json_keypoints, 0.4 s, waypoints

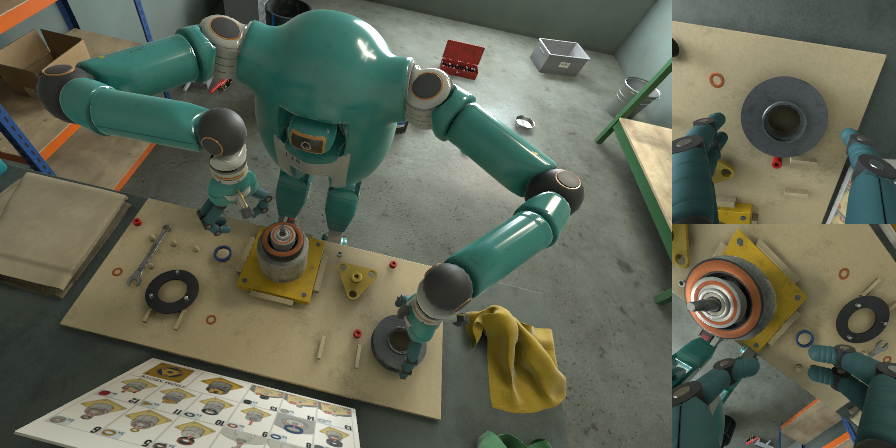R 398 -82 170, -1 0 -100, 72 -70 -1, 47, tips 0 -33 129, 12 31 130, -12 31 130. L 506 306 76, 0 0 -100, 99 11 0, 126, tips 0 73 146, 12 -72 147, -12 -72 147. Base. Camera 774 139 766, -59 -4 -81, -23 97 12
{"right": {"points": [398.6, -82.6, 289.7, 374.0, -59.1, 169.9, 421.7, -105.7, 169.5], "thumb": [0.0, -32.6, 129.4], "index": [11.5, 31.3, 130.2], "middle": [-11.5, 31.1, 130.5]}, "left": {"points": [506.0, 306.0, 196.3, 578.5, 314.0, 76.3, 433.3, 298.3, 76.4], "thumb": [0.0, 73.3, 145.7], "index": [11.5, -71.7, 146.9], "middle": [-11.5, -71.8, 146.9]}, "base": [0.0, 0.0, 0.000]}

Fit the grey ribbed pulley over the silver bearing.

{"right": {"points": [408.4, -229.5, 218.0, 383.8, -206.2, 98.2, 431.9, -252.4, 97.9], "thumb": [0.0, -32.8, 129.2], "index": [11.5, 31.1, 131.0], "middle": [-11.5, 31.4, 129.8]}, "left": {"points": [506.1, 305.9, 196.0, 578.6, 314.0, 76.0, 433.3, 298.3, 76.1], "thumb": [0.0, 73.6, 145.9], "index": [11.5, -71.7, 147.0], "middle": [-11.5, -71.7, 147.0]}, "base": [-0.2, -0.1, 0.000]}
